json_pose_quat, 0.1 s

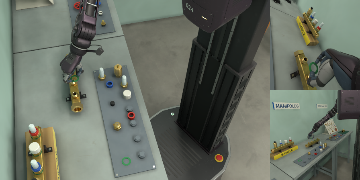R 456 -268 113, 0 0 -100, 99 15 0, 17, tips 14 18 91, 14 59 92, 5 37 55, -8 35 49, -18 34 45. Base. Camera 786 499 1123, -38 -46 -80, -77 63 0
{"arm": {"position": [0.456, -0.268, 0.113], "rotation": [0.001, 0.653, 0.757, -0.001], "gripper": 0.017, "thumb": [0.014, 0.018, 0.091], "index": [0.014, 0.059, 0.092], "middle": [0.005, 0.037, 0.055], "ring": [-0.008, 0.035, 0.049], "little": [-0.018, 0.034, 0.045]}, "base": [0.000, 0.000, 0.000]}

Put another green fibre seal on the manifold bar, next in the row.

{"arm": {"position": [0.456, -0.290, 0.116], "rotation": [0.000, 0.654, 0.757, -0.002], "gripper": 0.002, "thumb": [0.016, 0.035, 0.084], "index": [0.017, 0.043, 0.084], "ring": [-0.008, 0.036, 0.048], "little": [-0.018, 0.035, 0.044]}}
